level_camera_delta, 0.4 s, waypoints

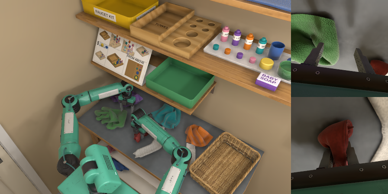R -83 1350 962, 0 100 0, 76 0 -64, 26. L -176 1290 1136, -7 98 -20, 92 -1 -39, 70. Base. Camera 1362, -3 71 70, 100 4 0

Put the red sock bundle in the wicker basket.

R501488497500500500499 L500500500 B500500500
